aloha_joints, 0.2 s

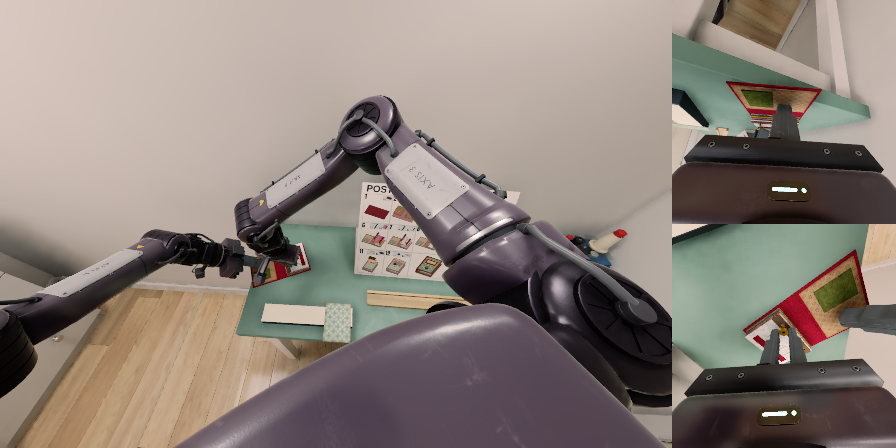R joints 95 6 -128 85 -59 -2 -150, 499 -64 844, 15 -13 -98, 65 76 0, 12. L joints 74 21 -111 58 -34 36 39, 553 16 824, -11 -66 -74, 99 -16 0, 0. Torso joints 777. Base. Head -29 52. Camera 124 -35 1481, 54 -30 -79, -48 -88 0
[1.297, 0.367, -1.940, 1.018, -0.599, 0.622, 0.686, 0.00, 1.660, 0.111, -2.237, 1.487, -1.024, -0.042, -2.618, 0.11, 0.777, 0.000, 0.000, 0.000, -0.498, 0.901]

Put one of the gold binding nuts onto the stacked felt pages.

[1.297, 0.368, -1.940, 1.018, -0.599, 0.622, 0.686, 0.01, 1.657, 0.109, -2.238, 1.487, -1.023, -0.045, -2.616, 0.07, 0.777, 0.000, 0.000, 0.000, -0.496, 0.901]
